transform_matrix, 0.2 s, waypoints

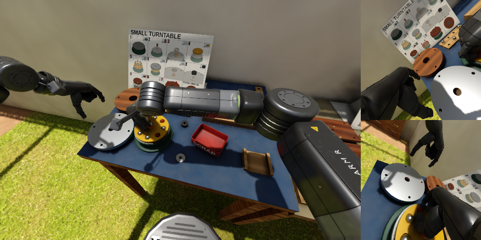R 462 205 54, 3 3 -100, 61 79 4, 5, tips 18 32 107, 18 60 108, 6 44 69, -9 40 61, -21 39 55. L 502 397 102, 0 0 -100, -95 30 0, 56, tips 15 2 125, 15 -95 125, 7 -43 75, -10 -41 66, -21 -39 60. Base. Head 6 40. Camera 156 12 463, 65 7 -76, 10 -100 -1
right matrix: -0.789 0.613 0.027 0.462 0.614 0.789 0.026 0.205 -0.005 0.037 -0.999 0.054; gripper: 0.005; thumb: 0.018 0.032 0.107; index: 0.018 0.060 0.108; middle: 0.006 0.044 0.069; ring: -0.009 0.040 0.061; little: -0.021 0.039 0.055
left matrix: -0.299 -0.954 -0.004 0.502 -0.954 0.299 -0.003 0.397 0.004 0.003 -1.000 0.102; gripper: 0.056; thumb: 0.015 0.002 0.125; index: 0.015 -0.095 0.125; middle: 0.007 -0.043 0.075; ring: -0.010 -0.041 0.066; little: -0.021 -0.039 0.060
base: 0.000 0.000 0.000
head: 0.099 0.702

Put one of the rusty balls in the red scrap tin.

right matrix: -0.789 0.613 0.028 0.462 0.614 0.789 0.027 0.205 -0.005 0.038 -0.999 0.064; gripper: 0.000; thumb: 0.018 0.036 0.105; index: 0.019 0.055 0.106; middle: 0.006 0.044 0.067; ring: -0.010 0.040 0.059; little: -0.020 0.039 0.054
left matrix: -0.299 -0.954 -0.004 0.503 -0.954 0.299 -0.003 0.397 0.004 0.003 -1.000 0.103; index: 0.015 -0.096 0.126
